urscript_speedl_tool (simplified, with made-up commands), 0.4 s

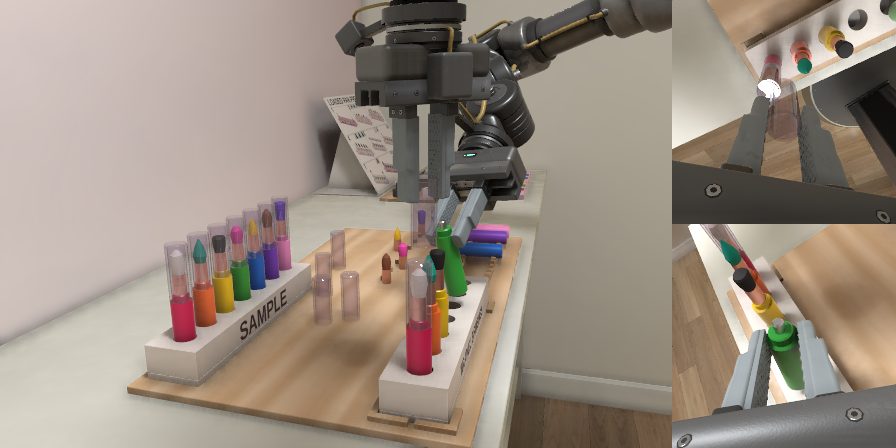R 122 178 664, -46 58 -67, -77 13 63, 22. L 75 97 525, 0 100 0, 87 0 50, 23. Base. Camera 315, -1 24 97, 100 4 0

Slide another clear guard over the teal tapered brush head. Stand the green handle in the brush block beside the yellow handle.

right: speedl(in_tool([0.028, -0.026, 0.052, 0.14, 0.34, -0.37]), a=5)
right: rq_move(227)
left: speedl(in_tool([0.000, 0.000, 0.000, 0.00, 0.00, 0.00]), a=5)
left: rq_move(210)
set_base([0.000, 0.000, 0.000])
